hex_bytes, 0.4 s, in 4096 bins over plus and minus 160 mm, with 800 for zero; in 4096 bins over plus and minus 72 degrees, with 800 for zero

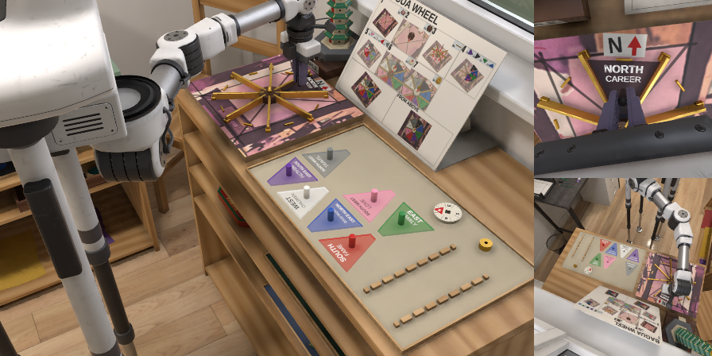R 51 880 1433, -1 100 -1, 58 0 -81, 13. Base. Camera 939, -3 65 76, 100 4 0

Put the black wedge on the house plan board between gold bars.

7E47EE862800800800FFF800800800
